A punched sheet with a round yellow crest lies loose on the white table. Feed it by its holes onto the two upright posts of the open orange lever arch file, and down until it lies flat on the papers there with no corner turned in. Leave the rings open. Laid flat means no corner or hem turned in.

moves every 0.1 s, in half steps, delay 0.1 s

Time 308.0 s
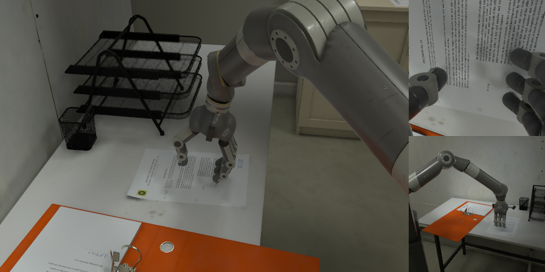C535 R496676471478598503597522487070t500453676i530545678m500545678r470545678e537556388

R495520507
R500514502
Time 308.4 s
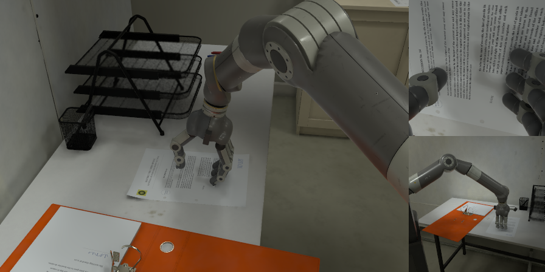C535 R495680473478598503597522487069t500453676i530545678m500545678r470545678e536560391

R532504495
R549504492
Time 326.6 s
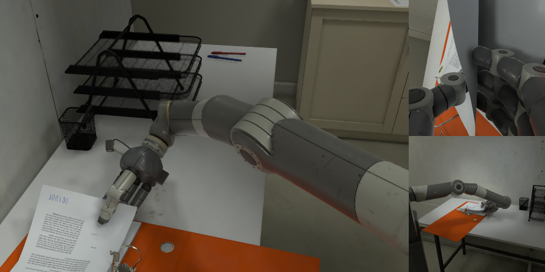C535 R445674423449544426496584554001t500486676i530508678m500511679r470508678e526603396

R500498500494504491500t500493500i500511500
R500498500496506489500r500505500
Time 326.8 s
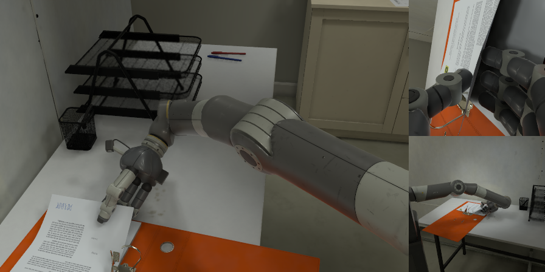C535 R445674423449544426499586552013t500481676i530517678m500517678r470516677e526603396

R505498503496506489500r500503501
R508498511496506489500r500503501
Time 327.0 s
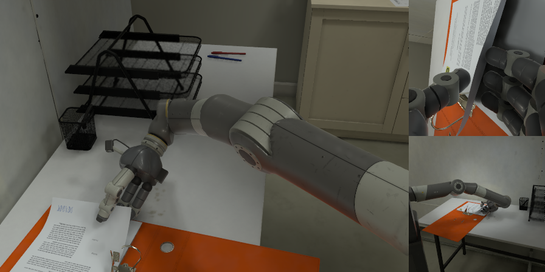C535 R445674423449545427503586551015t500480676i530518678m500518678r470517678e525603396

R514500522496506489500r500501500
R519500529498506488500
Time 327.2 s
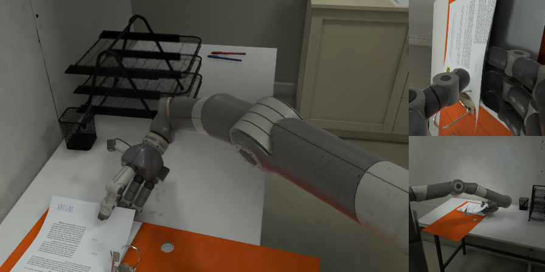C535 R446674425450546427508587549016t500479676i530519678m500519678r470519678e526603396

R526498534498508488500
R527496538498508486500
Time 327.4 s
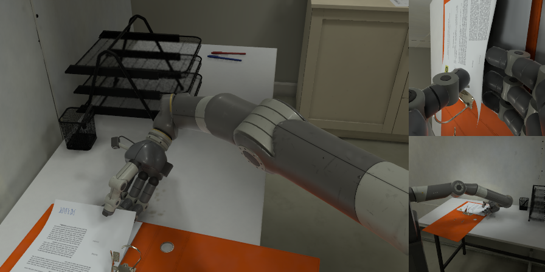C535 R450674430450549428515586548016t500479676i530519678m500519678r470519678e528604398

R527496538500506486500
R526496536500506488500t500496500i500504500m500504500r500504500
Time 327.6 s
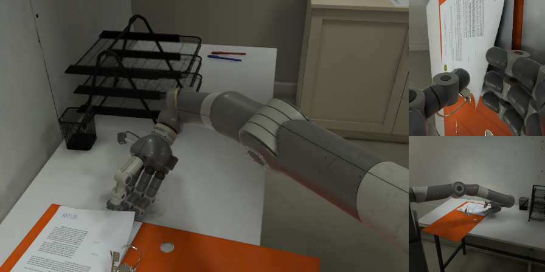C535 R453674434451551429521586547016t500479676i530519678m500519678r470519678e531607400

R529478529502506487500t500487500i500513500m500513500r500512500
R531460525504504487500t500483499i500516500m500516500r500516500
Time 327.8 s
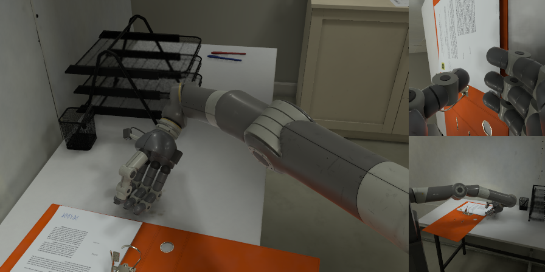C535 R455673437452553430525585547020t500478676i530521678m500521678r470521678e532607401

R531440517508502488500t500487499
R534430510510502490500t500492500
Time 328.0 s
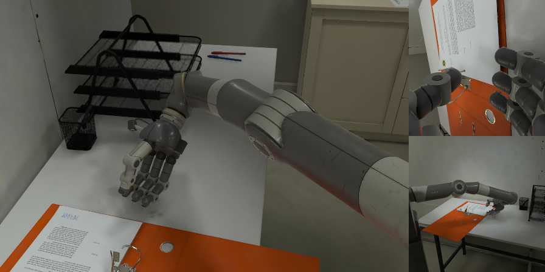C535 R460666440454558433531582549044t500466676i530533678m500533678r470533678e531597401

R533422504512502490500
R531428505512500488500
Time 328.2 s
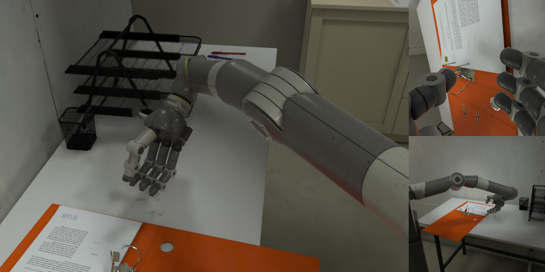C535 R463657441455562436535578552049t500463676i530535678m500535678r470535678e530585397

R521446505509498490500
R513468502e497476484
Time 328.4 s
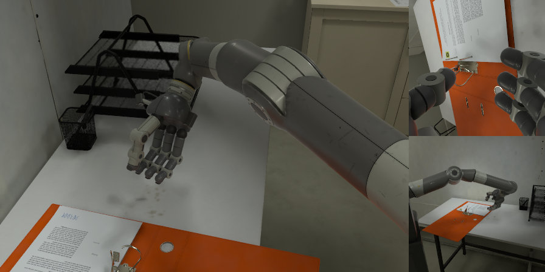C535 R466651441457566439537575555049t500463676i530535678m500535678r470535678e530579395

R506486499502500498500
hold
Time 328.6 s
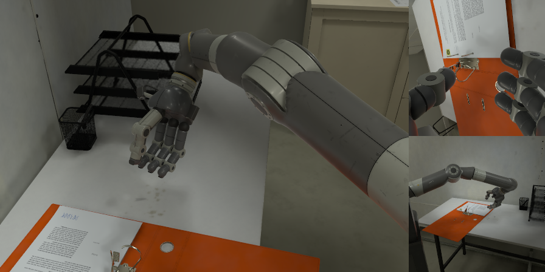C535 R467649441457567439538574555050t500462676i530535678m500535678r470535678e529577394

hold
hold
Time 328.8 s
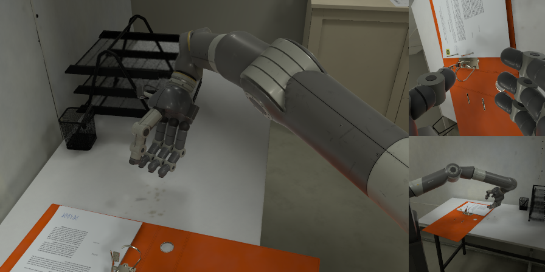C535 R467649441458567439538574555050t500462676i530535678m500535678r470535678e529577394

hold
hold
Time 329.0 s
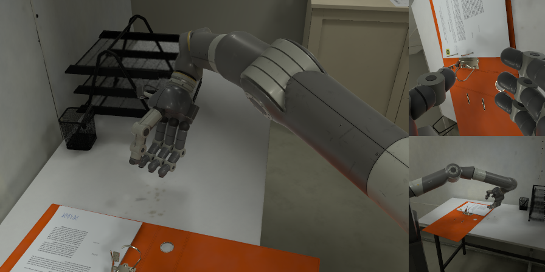C535 R467649441458567439538574555050t500462676i530535678m500535678r470535678e529577394

hold
hold
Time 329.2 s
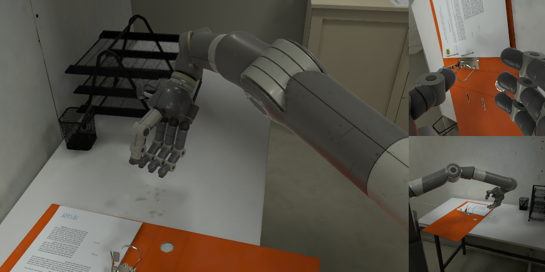C535 R467649441458567439538574555050t500462676i530535678m500535678r470535678e529577394

hold
hold
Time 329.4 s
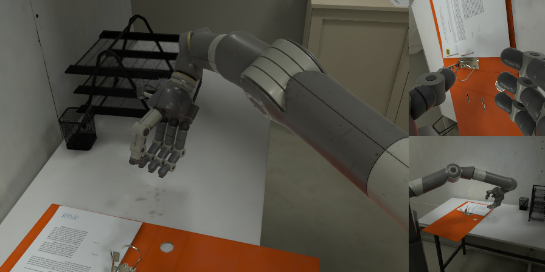C535 R467649441458567439538574555050t500462676i530535678m500535678r470535678e529577394

hold
hold
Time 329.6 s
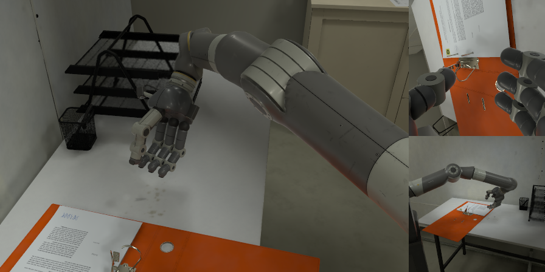C535 R467649441458567439538574555050t500462676i530535678m500535678r470535678e529577394

done
